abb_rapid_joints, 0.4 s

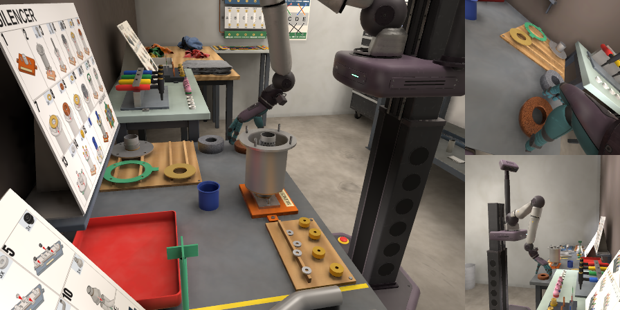R joints 27 68 -9 122 -32 -50 3, 388 -149 29, 0 0 -100, 100 -3 0, 96, tips 15 -12 123, 21 104 125, 4 107 125, -13 107 121, -28 103 103. Torso joints 780. Base. Camera 601 894 469, -14 -90 -42, -99 14 2
MoveAbsJ [26.8,68.2,-9.1,121.9,-31.6,-49.8,3.5], vmax, fine, tool0;
g_MoveTo 96.0;
Set_thumb [14.7,-11.8,123.1];
Set_index [21.1,104.3,124.7];
Set_middle [4.3,106.8,125.1];
Set_ring [-12.9,107.1,121.5];
Set_little [-27.8,103.1,102.9];
Set_torso [779.9];
Set_base [0.0,0.0,0.0];

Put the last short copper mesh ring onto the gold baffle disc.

MoveAbsJ [26.7,71.7,-8.9,119.7,-30.4,-51.0,2.7], vmax, fine, tool0;
Set_thumb [14.9,-11.5,123.5];
Set_index [20.7,105.4,124.6];
Set_middle [3.9,107.4,125.2];
Set_little [-28.1,105.0,102.4];
Set_base [0.0,0.1,0.0];
